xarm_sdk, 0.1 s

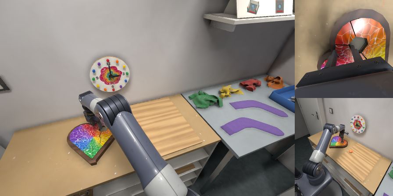R 644 241 41, -1 -1 -100, -74 -68 1, 44. Base. Camera 22 125 709, 73 -26 -63, -34 -94 0
arm.set_servo_cartesian([643.9, 240.6, 40.7, 179.4, 0.1, -47.4])
arm.set_gripper_position(341)
base.move(0.0, 0.0, 0.0)

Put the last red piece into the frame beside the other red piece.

arm.set_servo_cartesian([644.7, 241.3, 40.6, 179.3, 0.1, -47.4])
arm.set_gripper_position(461)
base.move(0.0, -0.1, 0.0)
